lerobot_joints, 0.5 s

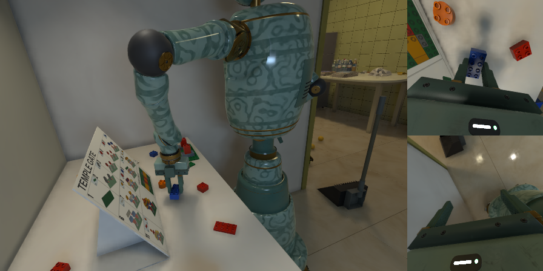R joints -44 9 0 117 134 111 113, 26 -334 732, -34 -30 -89, -62 78 -3, 110. L joints 36 90 -98 119 52 -43 6, 166 442 799, 1 1 -100, -86 -51 -1, 30. Torso joints 396. Base. Camera -290 874 1240, 55 -75 -37, -83 -56 -8
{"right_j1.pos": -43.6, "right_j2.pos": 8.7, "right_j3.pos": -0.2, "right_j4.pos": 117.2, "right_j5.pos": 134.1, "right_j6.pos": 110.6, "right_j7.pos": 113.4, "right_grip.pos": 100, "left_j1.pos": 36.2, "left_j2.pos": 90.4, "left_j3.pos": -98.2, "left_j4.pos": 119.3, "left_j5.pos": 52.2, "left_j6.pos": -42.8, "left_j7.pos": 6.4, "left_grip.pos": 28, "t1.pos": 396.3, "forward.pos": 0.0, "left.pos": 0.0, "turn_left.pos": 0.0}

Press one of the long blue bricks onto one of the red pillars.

{"right_j1.pos": -43.6, "right_j2.pos": 8.7, "right_j3.pos": -0.2, "right_j4.pos": 117.2, "right_j5.pos": 134.1, "right_j6.pos": 110.6, "right_j7.pos": 113.4, "right_grip.pos": 100, "left_j1.pos": 41.5, "left_j2.pos": 87.1, "left_j3.pos": -89.8, "left_j4.pos": 132.8, "left_j5.pos": 64.0, "left_j6.pos": -65.8, "left_j7.pos": 23.5, "left_grip.pos": 19, "t1.pos": 396.3, "forward.pos": 0.0, "left.pos": 0.0, "turn_left.pos": 0.0}
